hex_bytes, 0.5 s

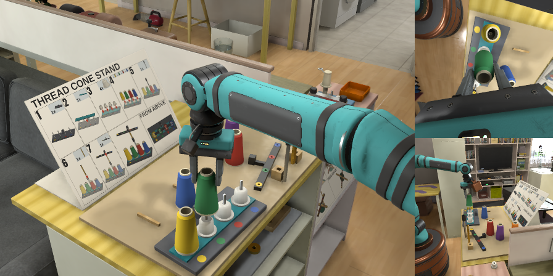R 1 629 831, 0 100 0, -98 0 18, 42. Camera 820, 0 53 85, 100 0 0

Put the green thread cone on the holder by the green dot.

7FE803AC0800800800B44
